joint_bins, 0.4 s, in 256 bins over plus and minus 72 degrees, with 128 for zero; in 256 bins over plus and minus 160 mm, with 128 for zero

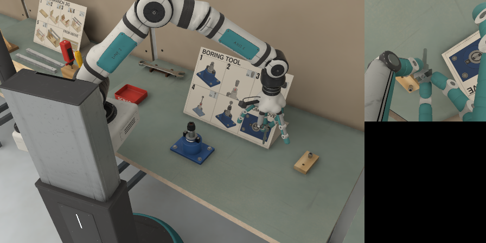R joints 67 35 91 0 55 -51, 291 -537 1004, 0 1 -100, 96 -27 -1, 19, tips 0 -18 145, 89 -29 145, 9 13 144, -10 15 146, -95 -31 143. Torso joints 731. Base. Camera -711 -674 1864, 70 32 -64, 38 -92 -5

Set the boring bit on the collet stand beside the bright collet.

132 158 83 128 143 125 7 128 128 128 128 128 128 128 129 128 128 128 128 128 128 128 128 128 128 128
